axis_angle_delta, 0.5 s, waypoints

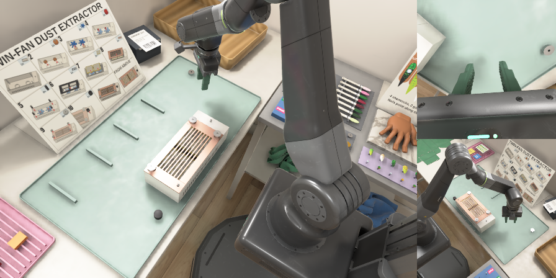R 519 -265 108, 0 0 -100, 76 -65 0, 41. Base. Camera 205 380 790, 21 -54 -82, -85 -51 12

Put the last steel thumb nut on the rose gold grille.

position: 10.2 -10.2 -3.1; rotation: -0.01 -0.01 1.00 35.1
base: 0.0 0.0 0.0
